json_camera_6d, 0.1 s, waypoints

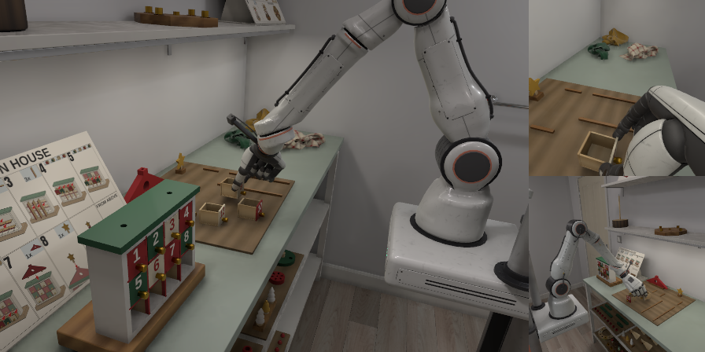R -69 17 1228, -50 72 49, 37 -33 87, 24, tips 22 34 176, 21 98 178, 9 62 95, -14 57 85, -30 57 77. Base. Camera 1427, 7 -92 -38
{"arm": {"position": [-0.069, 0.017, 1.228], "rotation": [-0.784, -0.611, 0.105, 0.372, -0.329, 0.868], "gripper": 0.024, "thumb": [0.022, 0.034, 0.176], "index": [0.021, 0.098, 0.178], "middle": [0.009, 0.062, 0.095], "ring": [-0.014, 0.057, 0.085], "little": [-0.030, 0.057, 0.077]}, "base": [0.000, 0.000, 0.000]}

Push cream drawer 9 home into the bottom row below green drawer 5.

{"arm": {"position": [-0.066, -0.007, 1.191], "rotation": [-0.790, -0.604, 0.101, 0.367, -0.334, 0.868], "gripper": 0.010, "thumb": [0.023, 0.049, 0.174], "index": [0.024, 0.083, 0.175], "middle": [0.009, 0.062, 0.091], "ring": [-0.015, 0.059, 0.081], "little": [-0.030, 0.058, 0.074]}, "base": [0.000, 0.000, 0.001]}
